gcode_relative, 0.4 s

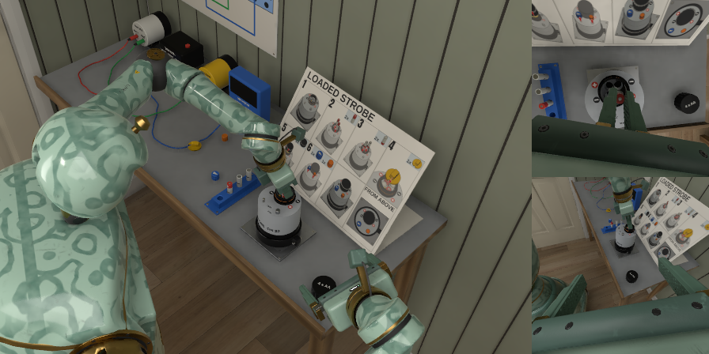R 459 -114 326, 4 85 -53, 96 12 26, 110. L 518 245 154, 32 5 -95, 10 -99 -2, 12. Base. Camera 127 -622 1186, 25 64 -72, 94 -35 1

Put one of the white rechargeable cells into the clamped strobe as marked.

T2 G91 G1 X0.5 Y0.0 Z0.1 A0.0 B0.0 C0.5 S25.7
